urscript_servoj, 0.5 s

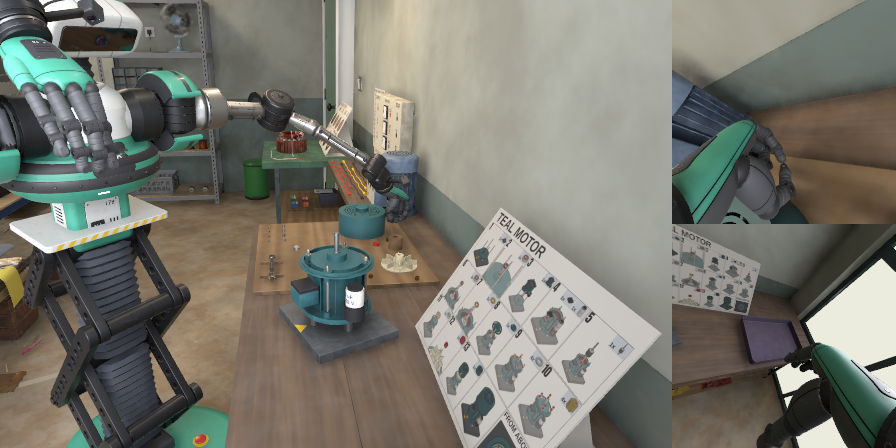R joints 109 60 -69 113 -99 96 -129, 461 -212 424, 0 0 -100, 100 0 0, 96, tips 15 -12 123, 21 106 124, 4 106 125, -13 107 122, -28 104 102. L joints 88 82 -116 65 61 -50 86, 391 731 39, 0 0 -100, -16 -99 0, 0, tips 18 -35 106, 19 -57 108, 7 -44 66, -10 -41 59, -21 -40 53. Torso joints 305. Base. Camera 1041 -469 539, -56 75 -35, 80 60 0
servoj([1.8945, 1.0534, -1.2055, 1.9789, -1.7337, 1.6688, -2.2575]) # right
rq_move(0) # right
set_thumb([0.015, -0.012, 0.123]) # right
set_index([0.021, 0.106, 0.124]) # right
set_middle([0.004, 0.106, 0.125]) # right
set_ring([-0.013, 0.107, 0.122]) # right
set_little([-0.028, 0.104, 0.102]) # right
servoj([1.5414, 1.4235, -2.0312, 1.1387, 1.0578, -0.8754, 1.5030]) # left
rq_move(254) # left
set_thumb([0.018, -0.035, 0.106]) # left
set_index([0.019, -0.057, 0.108]) # left
set_middle([0.007, -0.044, 0.066]) # left
set_ring([-0.010, -0.041, 0.059]) # left
set_little([-0.021, -0.040, 0.053]) # left
set_torso([0.305])
set_base([0.000, 0.000, 0.0000])

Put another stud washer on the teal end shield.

servoj([1.5567, 1.4394, -2.0166, 1.1577, 1.0500, -0.8990, 1.4898]) # left
rq_move(255) # left
set_thumb([0.018, -0.038, 0.104]) # left
set_index([0.019, -0.053, 0.106]) # left
set_middle([0.007, -0.045, 0.064]) # left
set_ring([-0.011, -0.042, 0.058]) # left
set_little([-0.022, -0.041, 0.052]) # left
set_base([0.000, 0.000, 0.0001])
